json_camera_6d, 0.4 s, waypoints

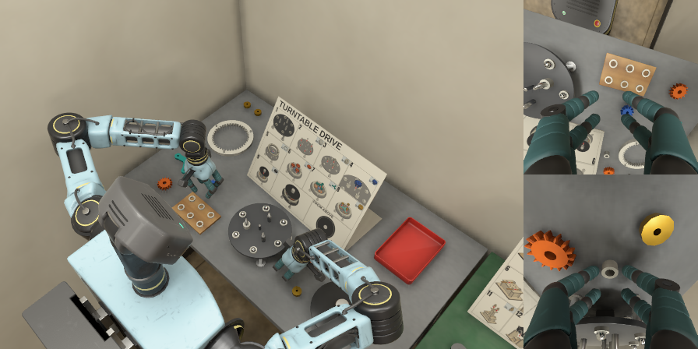R 79 261 1426, -21 39 90, -70 58 -42, 29, tips 19 -23 131, 19 23 131, -19 23 131, -19 -23 131. L -168 37 1449, 5 61 79, -87 -37 33, 31, tips 18 23 131, 19 -24 131, -19 -23 131, -19 23 131. Base. Camera 1310, -4 -61 -79
{"right": {"position": [0.079, 0.261, 1.426], "rotation": [0.684, 0.713, -0.153, -0.699, 0.581, -0.417], "gripper": 0.029, "thumb": [0.019, -0.023, 0.131], "index": [0.019, 0.023, 0.131], "middle": [-0.019, 0.023, 0.131], "ring": [-0.019, -0.023, 0.131]}, "left": {"position": [-0.168, 0.037, 1.449], "rotation": [-0.494, 0.700, -0.516, -0.868, -0.366, 0.335], "gripper": 0.031, "thumb": [0.018, 0.023, 0.131], "index": [0.019, -0.024, 0.131], "middle": [-0.019, -0.023, 0.131], "ring": [-0.019, 0.023, 0.131]}, "base": [0.000, 0.000, 0.000]}

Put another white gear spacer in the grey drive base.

{"right": {"position": [0.079, 0.260, 1.425], "rotation": [0.683, 0.713, -0.158, -0.700, 0.578, -0.419], "gripper": 0.018, "thumb": [0.019, -0.017, 0.131], "index": [0.019, 0.016, 0.131], "middle": [-0.019, 0.016, 0.131], "ring": [-0.019, -0.016, 0.131]}, "left": {"position": [-0.168, 0.037, 1.448], "rotation": [-0.494, 0.700, -0.516, -0.868, -0.365, 0.336], "gripper": 0.030, "thumb": [0.018, 0.024, 0.131], "index": [0.019, -0.023, 0.131], "middle": [-0.019, -0.023, 0.131], "ring": [-0.019, 0.023, 0.131]}, "base": [0.000, 0.000, 0.000]}
